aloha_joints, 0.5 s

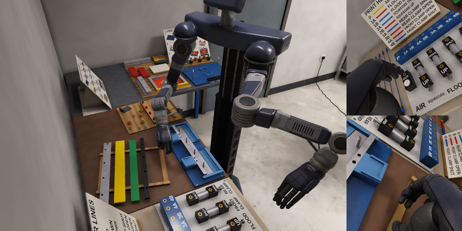R joints 67 19 -96 103 35 -66 -26, 394 -43 82, 0 -1 -100, 54 84 -1, 30, tips 15 24 124, 23 70 125, 6 69 125, -10 40 66, -22 39 60. L joints 26 87 90 72 -54 -107 -115, 402 560 273, 0 0 -100, -92 38 0, 96, tips 15 12 123, 21 -106 124, 4 -106 125, -13 -107 122, -28 -104 102. Torso joints 733. Base. Camera 1061 641 1014, -58 -55 -60, -69 73 -1
[0.448, 1.514, 1.572, 1.251, -0.944, -1.862, -2.012, 1.00, 0.015, 0.012, 0.123, 0.021, -0.106, 0.124, 0.004, -0.106, 0.125, -0.013, -0.107, 0.122, -0.028, -0.104, 0.102, 1.168, 0.335, -1.676, 1.791, 0.605, -1.160, -0.456, 0.32, 0.015, 0.024, 0.124, 0.023, 0.070, 0.125, 0.006, 0.069, 0.125, -0.010, 0.040, 0.066, -0.022, 0.039, 0.060, 0.733, 0.000, 0.000, 0.000]

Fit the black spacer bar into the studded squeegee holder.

[0.447, 1.514, 1.572, 1.251, -0.944, -1.861, -2.012, 1.00, 0.015, 0.012, 0.123, 0.021, -0.106, 0.124, 0.004, -0.106, 0.125, -0.013, -0.107, 0.122, -0.028, -0.104, 0.102, 0.993, 0.155, -1.452, 1.781, 0.097, -1.159, 0.095, 0.32, 0.015, 0.024, 0.124, 0.023, 0.070, 0.125, 0.006, 0.070, 0.125, -0.010, 0.040, 0.066, -0.021, 0.039, 0.059, 0.733, 0.000, 0.000, 0.000]
